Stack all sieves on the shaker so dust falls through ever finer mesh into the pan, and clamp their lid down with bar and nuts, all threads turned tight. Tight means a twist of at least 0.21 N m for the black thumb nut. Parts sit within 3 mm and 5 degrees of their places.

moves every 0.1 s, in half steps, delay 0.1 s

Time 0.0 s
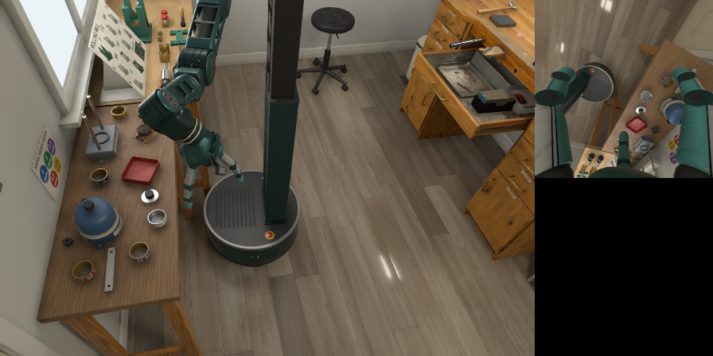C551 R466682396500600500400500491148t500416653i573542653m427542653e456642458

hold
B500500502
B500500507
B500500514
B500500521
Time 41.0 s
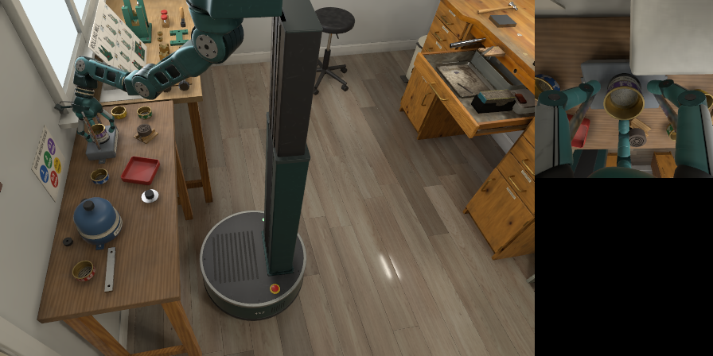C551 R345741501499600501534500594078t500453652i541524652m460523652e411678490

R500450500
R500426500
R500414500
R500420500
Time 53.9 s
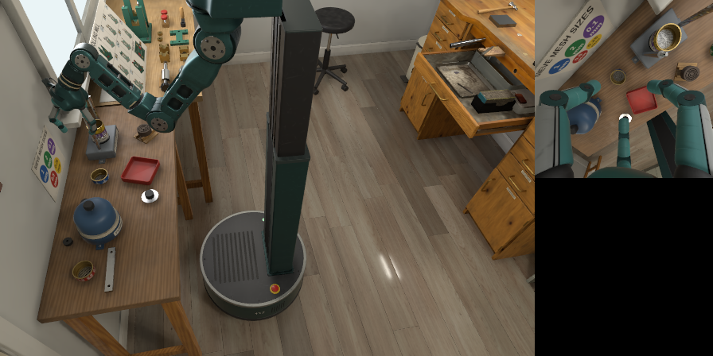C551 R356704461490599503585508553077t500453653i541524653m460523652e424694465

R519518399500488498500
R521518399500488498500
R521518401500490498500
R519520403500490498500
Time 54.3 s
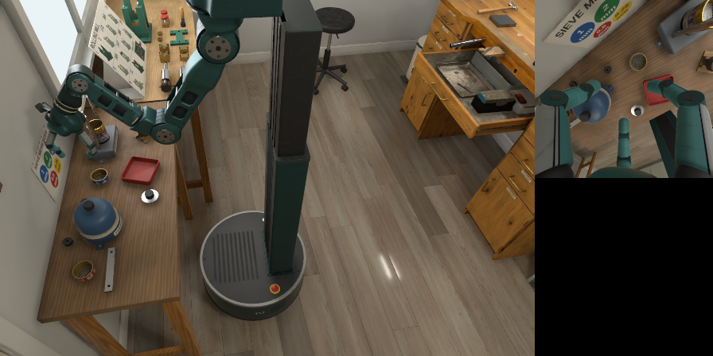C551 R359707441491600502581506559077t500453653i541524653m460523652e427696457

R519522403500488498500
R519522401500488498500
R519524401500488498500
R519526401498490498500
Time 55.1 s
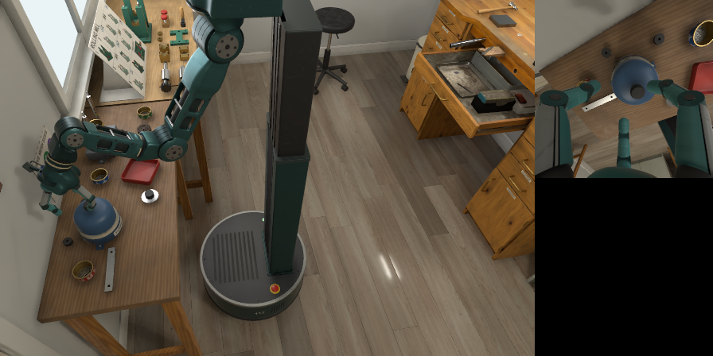C551 R368719395494600502569502572077t500453653i541524653m460523652e432694437

R509552413498488498500
R506560420498488496500
R502568430498488496500
R501570440498488496500
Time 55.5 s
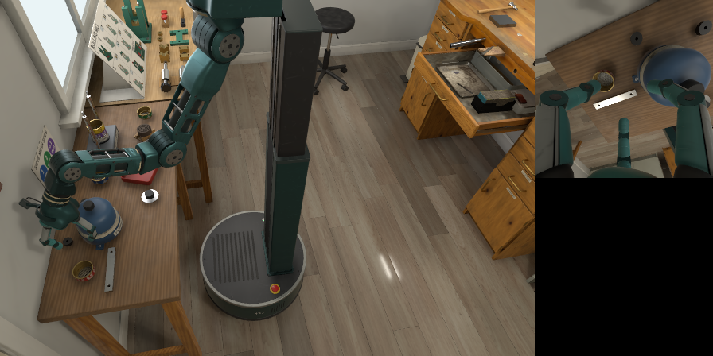C551 R370731377497600502562500578077t500453653i541524653m460523652e431691430

R500560456498492496500
R500544470496494498500
R499526482496496500500
R500514492498498500500
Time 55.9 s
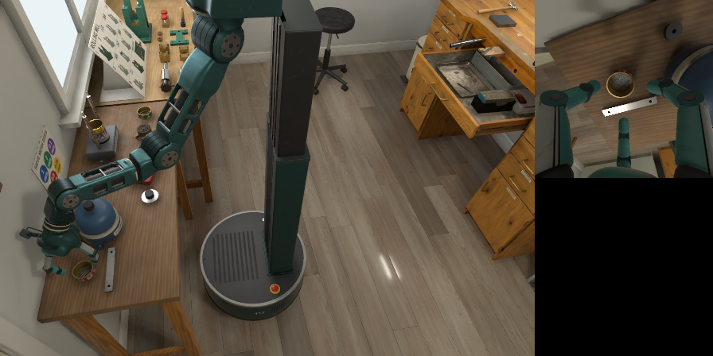C551 R371743368500600501557499582077t500453653i541524653m460523652e430688426

hold
hold
hold
hold
hold
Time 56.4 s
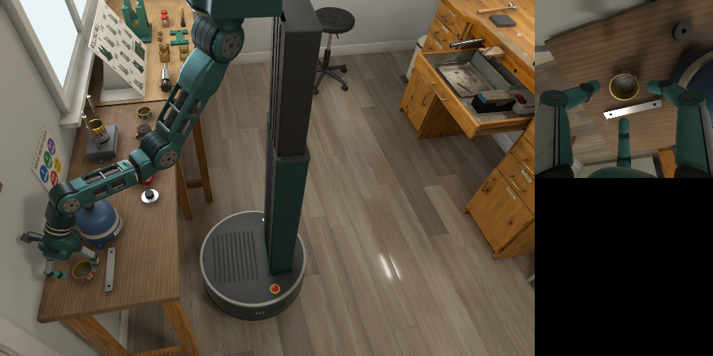C551 R371744367500600500557500582077t500453653i541524653m460523652e430688426

R498512500t500505500i496497500m504498501
R498524500t500504499i495497499m504497500
R498538500t500502500i498499500m501499500
R498546500t500503500i498499500m503498500
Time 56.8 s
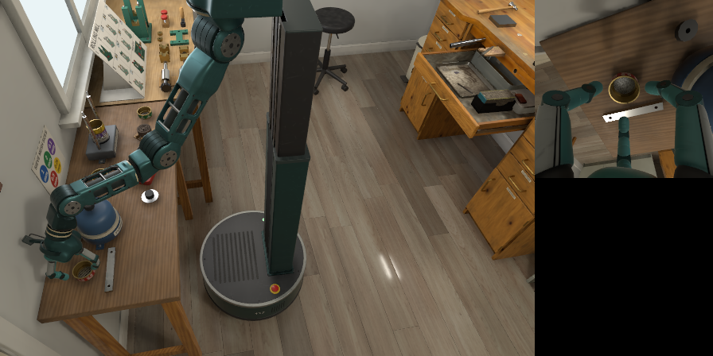C551 R370748367500600500557500582070t500456652i537522652m463522652e429688426

R500542502t500507499i492496499m508495499
R500530502t500502500i498499500m502499500
R500520500i501500500m499501500
R500510500
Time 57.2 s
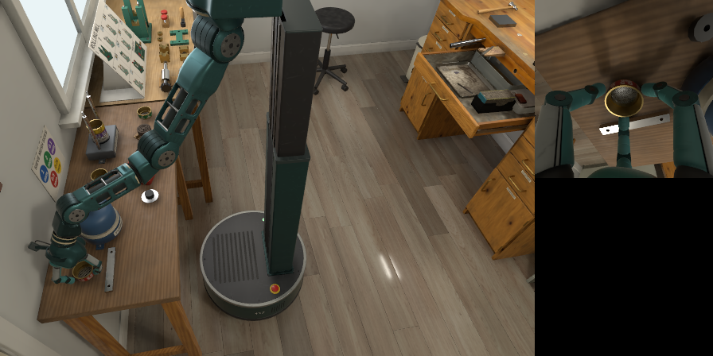C551 R370756367500600500557500582061t500460652i534519652m467519652e429687425

hold
Rt500499500
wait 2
Rt500505500i496498500m504498500
hold
Rt500505500i496498500m504498500
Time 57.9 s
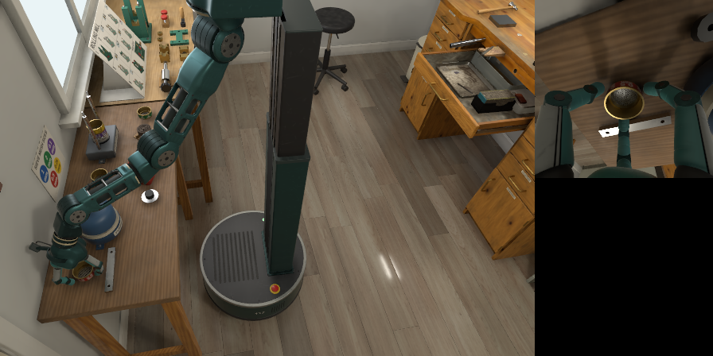C551 R370757367500600500557500582061t500462653i534520652m466520652e428686425

Rt500505500i496498500m504498500
Rt500505500i496498500m504498500
Rt500505500i496498500m504498500
Rt500503499i497498499m503498499
Rt500508497i491495497m510494497
Rt500513495i484491494m516491494
Rt500514496i483490494m517490494
R500490500t500513496
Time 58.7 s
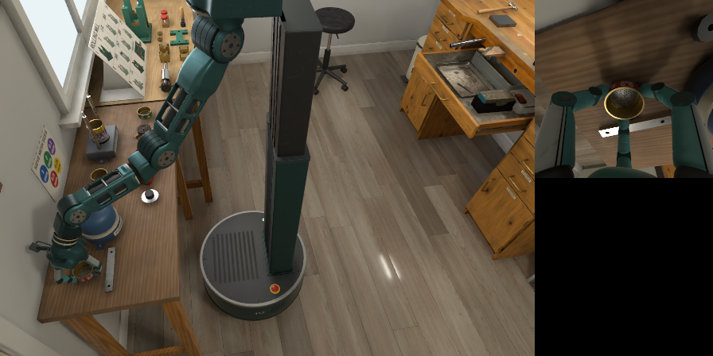C551 R370757367500600500557500582052t500467652i530518652m470517652e428686425

R500476500
R500454504
R503432514
R503416528500498502500
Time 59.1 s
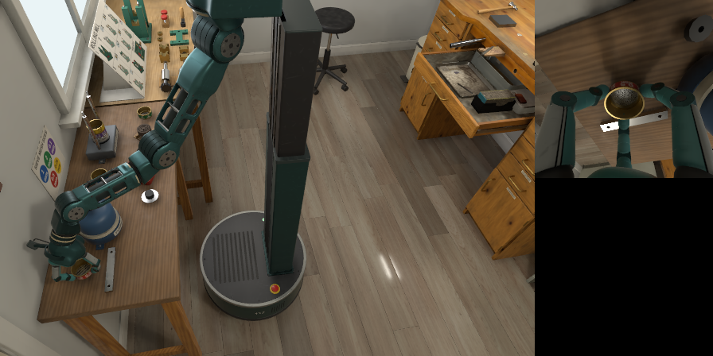C551 R370752367500600500557500582052t500467652i530517652m470517652e429688426

R504412546500498502500
R503414560500498504500
R502420570500498504500
R496426576500498502500
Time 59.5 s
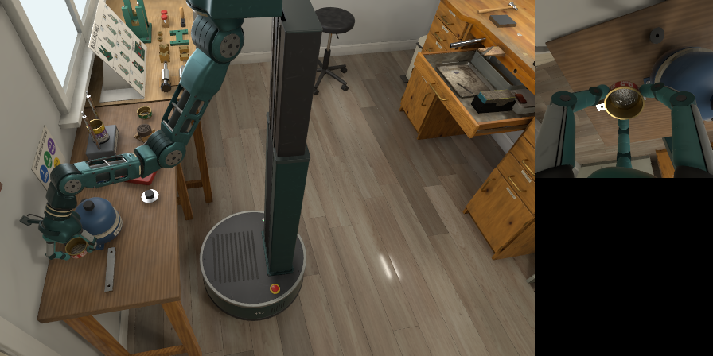C551 R371733376497600499556502583052t500467652i530517652m470517652e432692432

R490430583500496502500
R485438587500496502500
R481444589500498502500
R477450593500498502500
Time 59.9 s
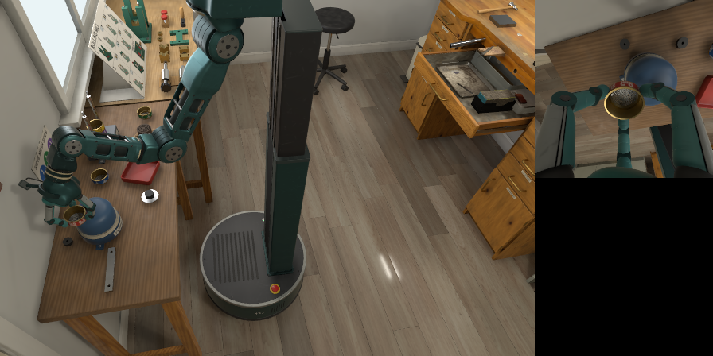C551 R369718394494600498554505584052t500467652i530517652m470517652e431695439

R475456595500496502500
R473464598500496502500
R471468600502496502500
R471470600502496502500
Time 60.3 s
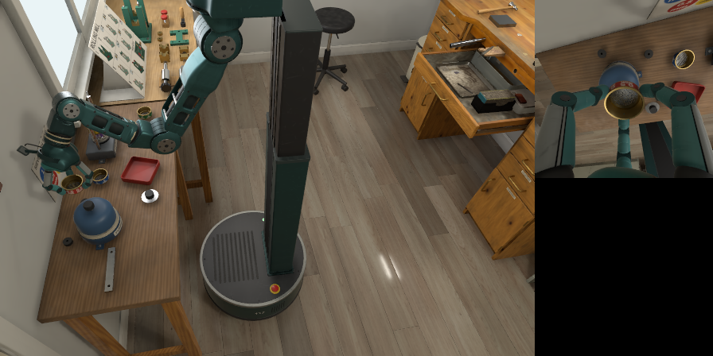C551 R364709414492600497552506585052t500467652i530517652m470517652e426694448

R471474600500496502500
R469476600500498502500
R469478600500498502500
R469480600500496502500
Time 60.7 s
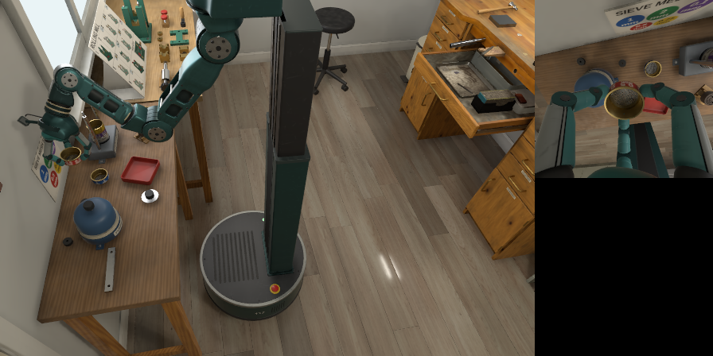C551 R357703436490599497549507587052t500467652i530517652m470517652e420692458

R469478600
R471480600502498502500
R471482600502496502500
R473482600500496502500
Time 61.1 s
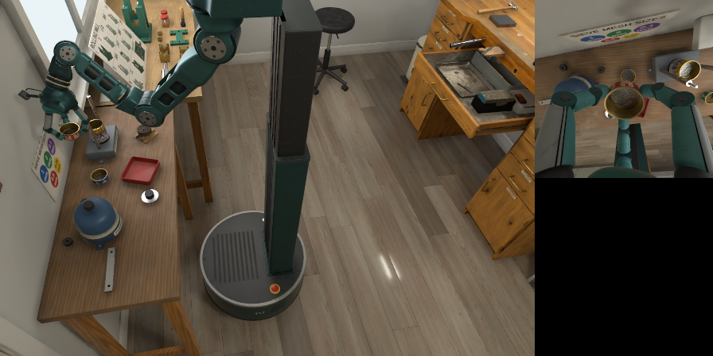C551 R350698461489599497547508588052t500467652i530517652m470517652e413685473

R473484602500496502500
R476490603502494502500
R480498603502492502500
R485510593502492500500
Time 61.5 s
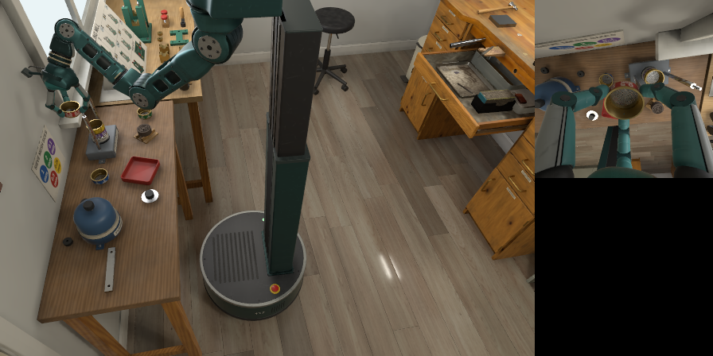C551 R344696483488599497543508590052t500467652i530517652m470517652e409678486

R490524577502492496500
R497544556504492492500
R504568536505492488500
R507584520505492488500
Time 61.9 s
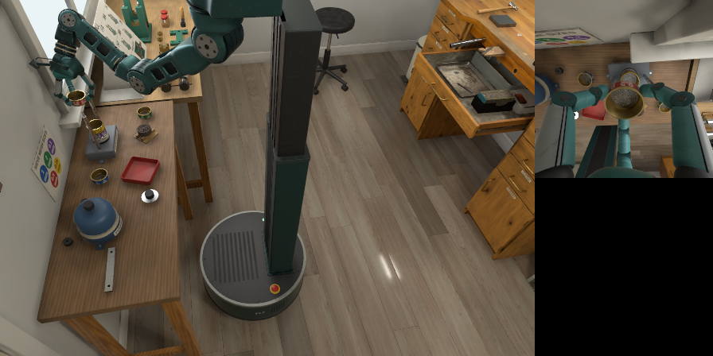C551 R342701498491600497538506592052t500467652i530517652m470517652e408674492

R508592508505494488500
R508584500504496492500
R504566498
R502542500
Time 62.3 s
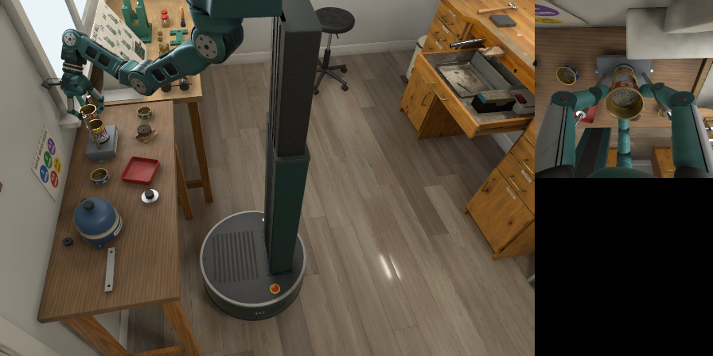C551 R344722501501600500534500594052t500467652i530517652m470517652e410676491

R500522500
R500508500
hold
hold
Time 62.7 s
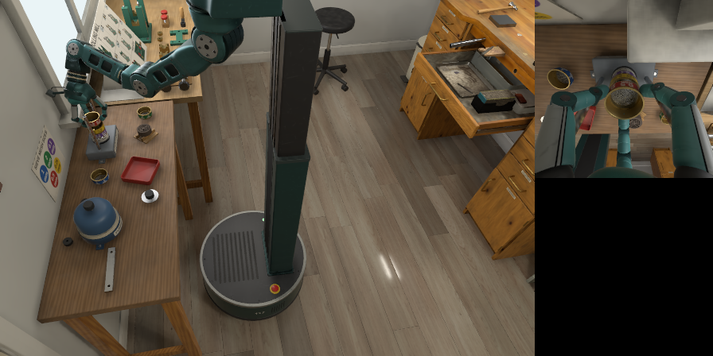C551 R344727501500600500534500594052t500467652i530517652m470517652e410677491

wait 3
R500506500
R502514500
R502516500
R500512500
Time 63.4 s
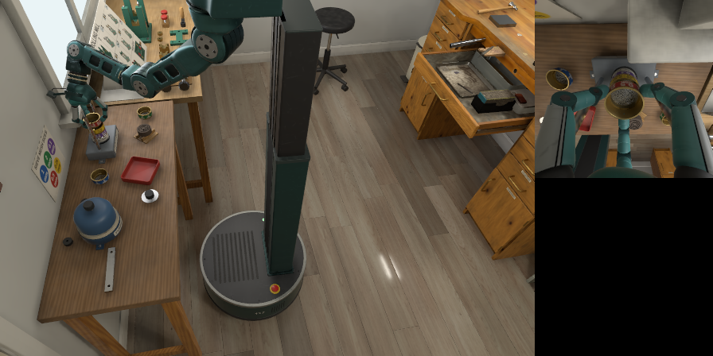C551 R344729501500600500534500594052t500467652i530517652m470517652e411677491

R500508500
R500504500
R500502500
hold
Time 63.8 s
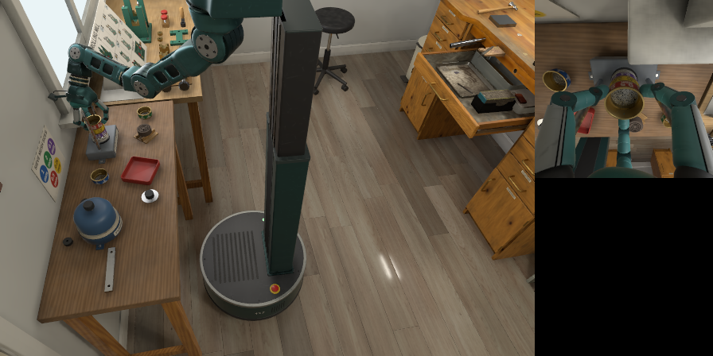C551 R344731501500600500534500594052t500467652i530517652m470517652e410677491

hold
Rt500506498i492495497m509496497
Rt500501500i499500500m501500500
Rt500499500i501500500m499500500
Rt500498500i501501500m499501500
Rt500498500i502501500m498501500
Rt500498500i502501500m498501500
Rt500491500i507504500m493504500
Rt500489500i508505500m492505500
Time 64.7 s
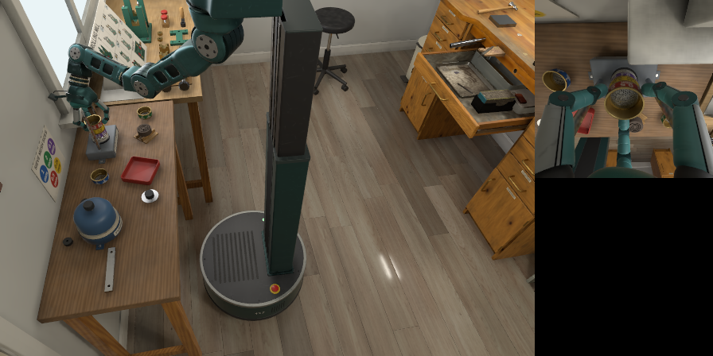C551 R344731501500600500534500594059t500463652i533519652m467519652e410677491

hold
hold
hold
hold
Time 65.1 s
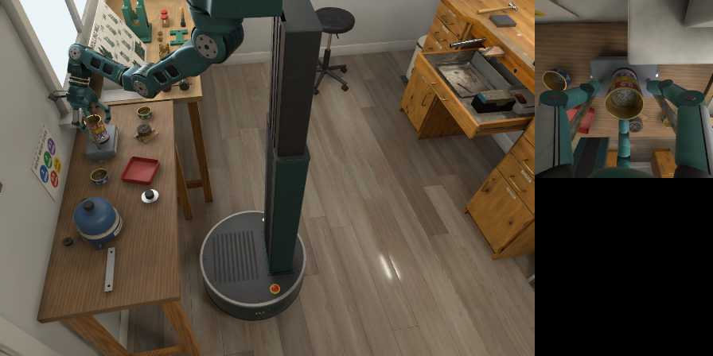C551 R344731501500600500534500594077t500453652i541523652m460523652e411677491

R500492500
R500478500
R500460498
R500444498
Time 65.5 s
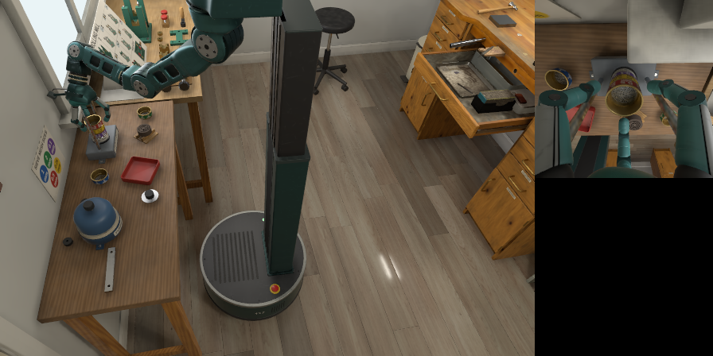C551 R344727501500600500534500594077t500453652i541524652m460523652e410677491

R500448494500500502500
R497466484498502506500
R500492468499504510500
R505510452499504512500
